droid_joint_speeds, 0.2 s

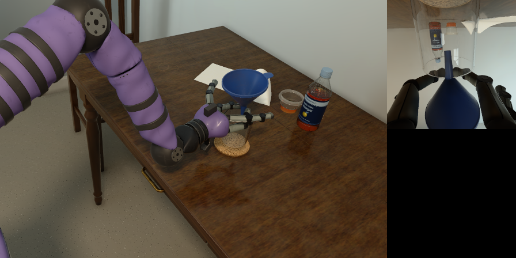R joints -24 66 -23 101 9 -78 -72, 780 92 137, 99 13 11, -13 99 0, 12, tips 17 -18 146, 18 10 146, -18 93 135, -18 -91 137. Torso joints 478. Camera 171 -441 657, 51 60 -61, 81 -58 10

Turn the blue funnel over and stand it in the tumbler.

[0.00, 0.05, 0.01, -0.03, 0.02, -0.02, 0.00, 1.00, 0.000, 0.000, 0.000, 0.000, 0.000, 0.000, 0.000, 0.000, 0.000, 0.000, 0.000, 0.000, 0.000]
